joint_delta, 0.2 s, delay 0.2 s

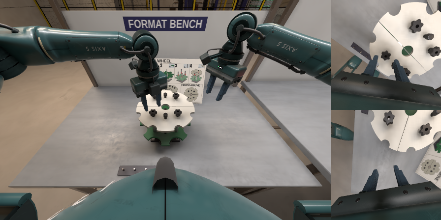R joints 97 44 -80 98 -79 102 -62, 459 -190 284, -4 5 -100, 88 47 -1, 43. L joints 108 24 -99 100 -74 86 104, 429 51 252, 0 -1 -100, 50 -86 1, 43. Torso joints 412. Base. Head 0 45. Camera 111 0 543, 71 0 -71, 0 -100 0

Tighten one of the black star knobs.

R483330497348440507008500 B500500500 E500499
